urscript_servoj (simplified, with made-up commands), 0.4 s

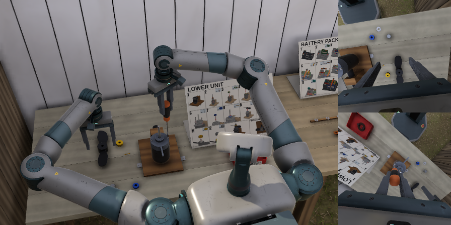R joints 110 3 -81 79 -72 103 -124, 566 91 1172, 0 0 -100, -41 91 0, 29. L joints 103 57 -94 102 -82 95 -141, 590 374 1027, 0 0 -100, 10 100 0, 98. Torso joints 684. Camera -557 356 2287, 69 -17 -70, -27 -96 -3
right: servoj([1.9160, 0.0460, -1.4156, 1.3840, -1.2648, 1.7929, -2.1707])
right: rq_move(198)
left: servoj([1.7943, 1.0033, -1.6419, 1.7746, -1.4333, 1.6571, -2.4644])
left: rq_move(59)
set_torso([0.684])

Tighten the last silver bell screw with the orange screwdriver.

right: servoj([1.9233, 0.0503, -1.4493, 1.3964, -1.2499, 1.7607, -2.2407])
right: rq_move(255)
